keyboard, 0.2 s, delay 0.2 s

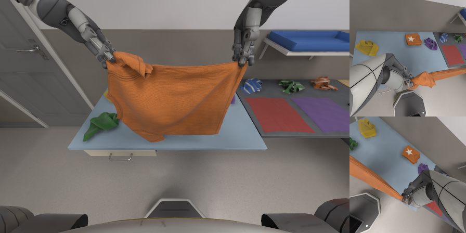R 178 133 317, 0 89 -45, 0 45 89, 0, tips 18 47 134, 26 56 136, 5 54 135, -11 51 131. L -166 125 317, 62 67 -41, 1 -53 -85, 0, tips 17 -43 135, 27 -55 136, 4 -53 135, -11 -51 132. Base. Head 0 48. Camera 1340, 0 75 67, 100 0 0

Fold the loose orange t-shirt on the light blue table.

R> s2 L> a1 f1 s2 l1
